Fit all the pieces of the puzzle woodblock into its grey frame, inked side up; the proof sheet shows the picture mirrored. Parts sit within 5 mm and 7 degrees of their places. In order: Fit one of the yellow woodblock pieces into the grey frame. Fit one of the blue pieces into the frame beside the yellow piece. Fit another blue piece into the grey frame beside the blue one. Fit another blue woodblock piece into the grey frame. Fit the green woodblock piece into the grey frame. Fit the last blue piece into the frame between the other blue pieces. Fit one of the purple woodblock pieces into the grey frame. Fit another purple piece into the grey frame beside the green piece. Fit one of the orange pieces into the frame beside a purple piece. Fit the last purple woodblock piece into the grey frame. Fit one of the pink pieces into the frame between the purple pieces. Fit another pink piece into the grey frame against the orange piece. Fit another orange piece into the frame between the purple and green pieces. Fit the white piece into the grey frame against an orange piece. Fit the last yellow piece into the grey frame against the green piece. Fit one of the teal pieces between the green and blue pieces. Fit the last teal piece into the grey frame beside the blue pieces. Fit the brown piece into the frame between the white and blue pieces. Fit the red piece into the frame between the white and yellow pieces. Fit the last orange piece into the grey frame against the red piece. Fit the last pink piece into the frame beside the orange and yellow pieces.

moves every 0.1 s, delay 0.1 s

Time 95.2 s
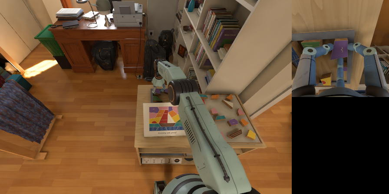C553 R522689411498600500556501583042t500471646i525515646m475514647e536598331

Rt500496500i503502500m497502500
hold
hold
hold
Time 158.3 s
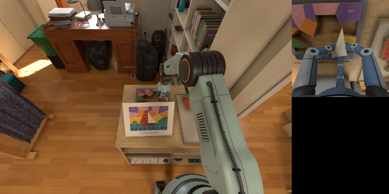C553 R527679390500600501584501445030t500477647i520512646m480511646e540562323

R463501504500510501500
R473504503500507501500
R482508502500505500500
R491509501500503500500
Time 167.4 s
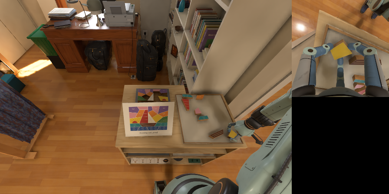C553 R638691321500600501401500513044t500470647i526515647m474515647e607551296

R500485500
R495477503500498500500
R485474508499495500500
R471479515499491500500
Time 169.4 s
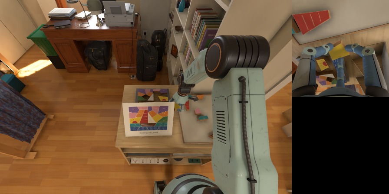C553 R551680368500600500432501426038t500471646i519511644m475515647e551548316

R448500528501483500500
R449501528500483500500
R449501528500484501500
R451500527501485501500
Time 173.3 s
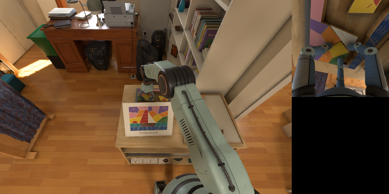C553 R502686395499600500484500401049t500467647i526516646m472517647e525578325

R502495500500502500500
R506487501500506500500
R513485502500514500500
R521490502500524500500
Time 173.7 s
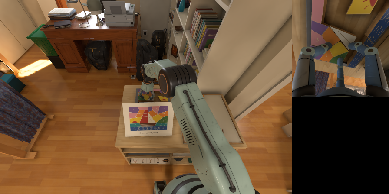C553 R503683395499600500480500402050t500467647i528516646m472517647e526576325

R529496502499532500500
R534498503499538499500
R537499503500541499500
R537500503500542499500
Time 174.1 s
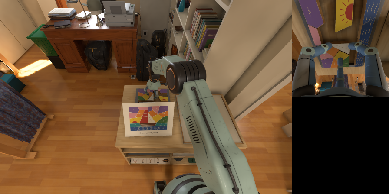C553 R515681396499600500438499421050t500467647i528516646m472517647e532572325

R538500503500542499500
R538500503500542499500
R538500503500543500500
R537500503500543500500
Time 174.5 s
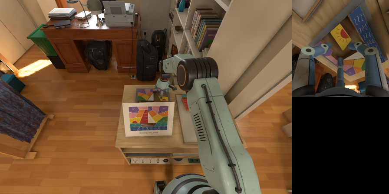C553 R532681397500600500403500474050t500467647i528516646m472517647e541570326

R537500503500542499500
R537500503500541499500
R538500503500543500500
R538500503500543500500
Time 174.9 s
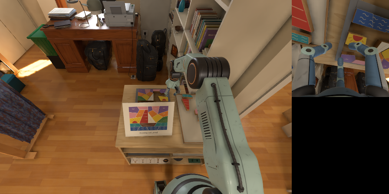C553 R548681399500600500407500537050t500467647i528516646m472517647e550570327

R538500503500542499500
R538500503500543499500
R536500503500540500500
R533500503500536500500
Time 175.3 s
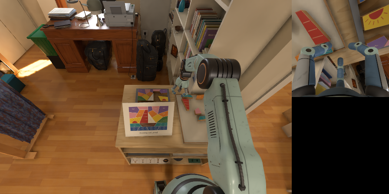C553 R565681400500600501449499586050t500467647i528516646m472517647e558571327

R529501503500533499500
R524502502500528499500
R519504501500521500500
R512509501500513500500
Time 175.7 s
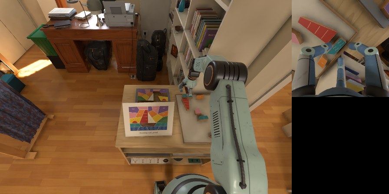C553 R578681401500600501496499600050t500467647i528516646m472517647e565574327

R506510501500508500500
R502505500
hold
hold
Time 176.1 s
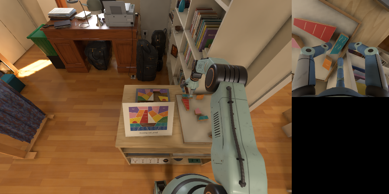C553 R581684401500600500510500599050t500467647i528516646m472517647e567577328

hold
R499505502t500503499i498498499m503498499
R499510503t500505499i496497499m505497499
R500512502t500502499i498499499m502498499
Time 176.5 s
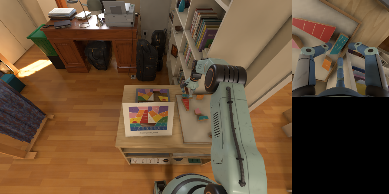C553 R581685401500600500510500600048t500468647i527516646m473516646e567578328

R500511501t500503499i497498499m504498499
R500509500t500501500i500500501m501499500
R500506500t500503500i498499500m503498500
R500504500i498499500m502499500
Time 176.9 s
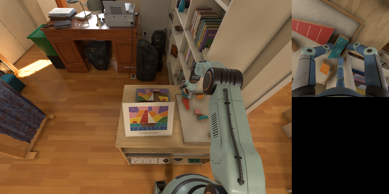C553 R581690402500600500510500600041t500471646i525514646m476514646e567582329

Rt500501500i499499500m501500500
Rt500499501i501501501m498501501
hold
Rt500504501i497498501m503498501
Rt500505500
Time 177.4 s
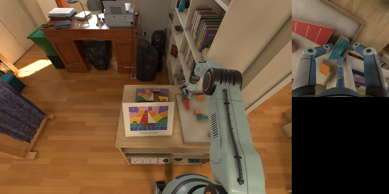C553 R581690402500600500510500600040t500472647i524514646m476514646e567583329

Rt500506500i496497500
Rt500501500i495497500m501500500
Rt500500499i494497499
Ri494496499
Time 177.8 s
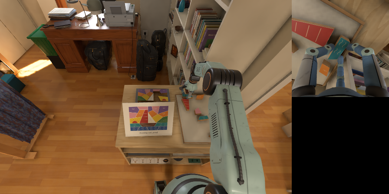C553 R581690402500600500510500600035t500474648i522513647m479513647e567583329

Ri494496499
Rt500506498i497497498m505496498
Rt500510497i494495497m509494496
Rt500510497
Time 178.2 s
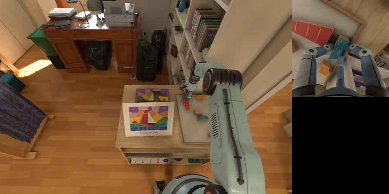C553 R581690402500600500510500600032t500473647i517511647m479513647e567583329

R500498500i495494497m506495497
R500490500i496493497m502495499
R498481500m500495499
R489476498500499500500i497492497
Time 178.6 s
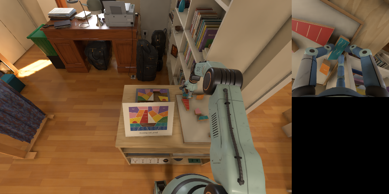C553 R581689402500600500510500600027t500475647i515511646m485511645e567582328

R476476495
R461484493
R449494491499499500500
R443499490499498500500i499492498
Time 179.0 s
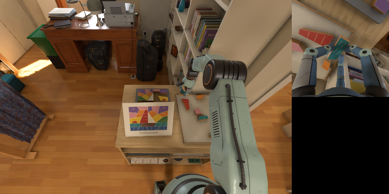C553 R571680400500600501509499600027t500474647i515511646m484511645e562571327

R442499490499498500500
R442499489499498500500
R442499489i494495497m504496498
R443500489498499500500
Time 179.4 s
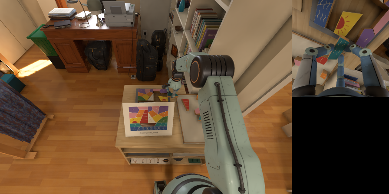C553 R546679396500600500506500600027t500474647i516510646m484511645e548566326

R443501490498498500500
R443501490
R443500490499498501500i498495498m503495498
R448500490
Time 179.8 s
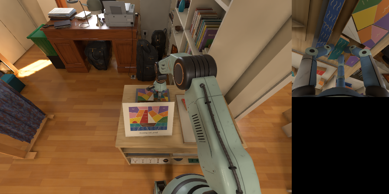C553 R521680391501600498504502600025t500474647i513511645m485511645e534566324

R454500491
R462500493500499500500
R468501494
R478506496499499501500i499494498
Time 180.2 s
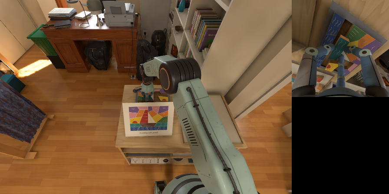C553 R500679388501600497502503600025t500474647i513511645m485511645e524568322

R488509498
R496507499
R499502500
Rm502494498
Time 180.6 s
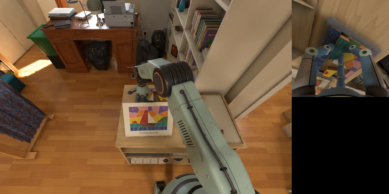C553 R493682386500600496501504600025t500474647i514511645m485511645e520572322

hold
Ri500494499m501494499
R500502500499501500500t500508498i501495500m500495500
R500505500499502500500t500507498i502496501m499496500
R500506500499502500500
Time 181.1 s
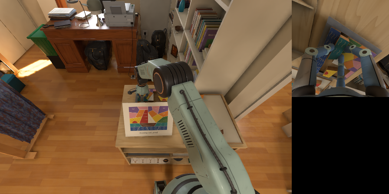C553 R493683386500600496502504600026t500474647i514510645m485511645e520572322

R500506501t500507498m499496499
R500506500i502496500
R500505500t500506498i502497500m498496500
R500503500
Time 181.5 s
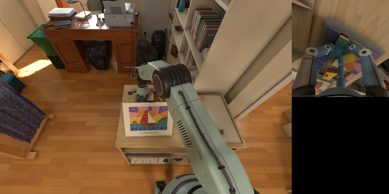C553 R493685386500600495503505600026t500474647i515511646m485511645e520575323

R500502500
hold
R500501500
hold
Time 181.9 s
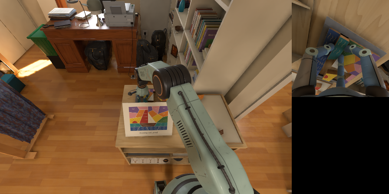C553 R493686386500600495503505600027t500474647i515511646m484511645e520575323

hold
Rm499497500
Rt500503499i501499500m500499500
Rt500499500i501500500m499500500
Rt500497500i502501500m498501500
Rt500497500i503501500m496501500
Ri503501500m497501500
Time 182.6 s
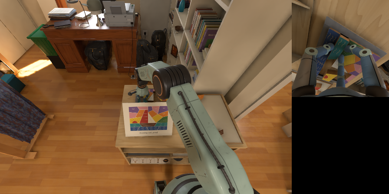C553 R493687386500600495503505600029t500472648i516511646m484512646e520576323

Rt500500499i504502500m497501500
Rt500502499i505502500m497501500
Rt500503500m497501501
Rt500502500
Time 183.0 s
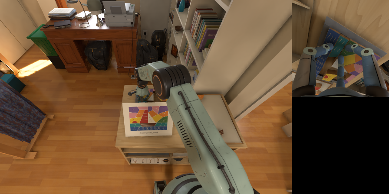C553 R493687386500600495503505600035t500471647i520513646m480513646e520575323

Rt500502500i502500501m498500501
hold
hold
R503491500t500498500i503501500m497501500
R510484500i504501500
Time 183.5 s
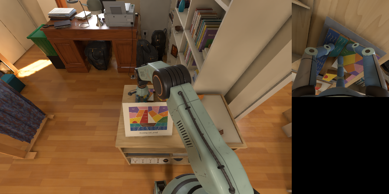C553 R493686386500600495503505600037t500473647i522514647m478513647e520575323

R524485501500499500500i503501500
R539492500500498500500i501500500
R551497499501498500500
R559499497501498500500
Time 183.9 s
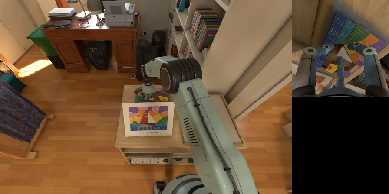C553 R506681386500600496502504600042t500471647i525515647m475514646e526568323

R561499494501497500500
R561499492501497500500
R561500490500497500500
R561500487500498499500
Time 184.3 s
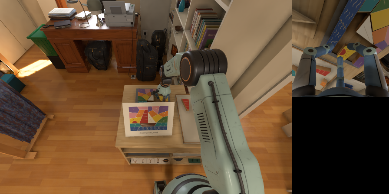C553 R533681383499600497497503600042t500471647i525514647m475514647e540560322

R559499484501498499500
R559499481501497500500
R558500479501497500500
R556500477501498499500
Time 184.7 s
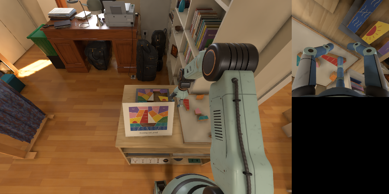C553 R559681376499600499493501600042t500471647i525514647m475514647e554554320

R556500474501498499500
R553500473500497500500
R549500473500497500500
R545500473
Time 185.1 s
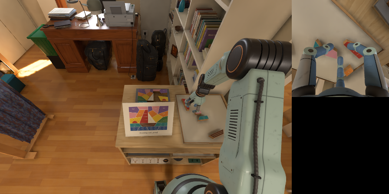C553 R583681364499600500489500599042t500471647i525514647m475514647e568549315

R536500476500499499500
R529502480500499499500
R518508487500499499500
R510512492
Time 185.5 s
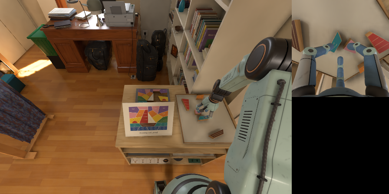C553 R598681355500600501488499599042t500471647i525514647m475514647e578547311

R504508497
hold
hold
hold
R499505500
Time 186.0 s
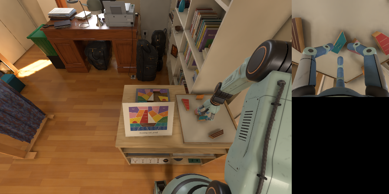C553 R600684353500600501487499599042t500471647i525514647m475514647e580549311

R499510499
R499512499
R500512500
R500509500
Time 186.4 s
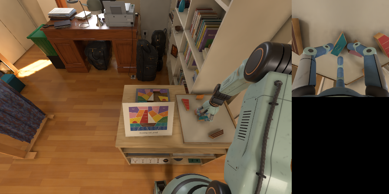C553 R600688353500600501487499599042t500471647i525514647m475514647e580551313

R500507500
hold
hold
hold
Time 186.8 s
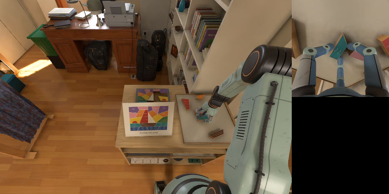C553 R600691353500600501487499599042t500471647i525514647m475514647e581553314

R500500500
Rt500506500i495498500m504498500
hold
Rt500506500i495497500m504498500
Rt500500499i495497500m499500500
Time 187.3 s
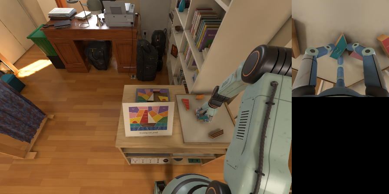C553 R600691353500600501487499599036t500475647i522514647m478513647e581553314

Ri495496500m499500500
Ri495496499
Rt500504499i498498498m503498499
Rt500508498i495496497m507495497
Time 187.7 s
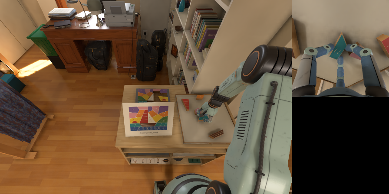C553 R600691353500600501487499599034t500473647i518512647m477514647e581553314

R500498500t500510497i494495496m509494496
R500491500m507495497
R499482501i495493497m503496498
R491477504i497493498m501496499
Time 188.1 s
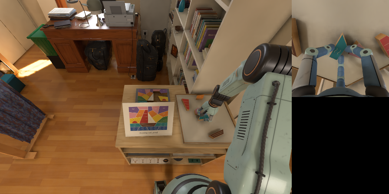C553 R599688353500600501487499599028t500475647i515512645m483512645e580552313

R480475509500502500500i499494499m500495500
R466483517499504500500
R455493523498504500500
R450499525498504500500i499493499m500494499
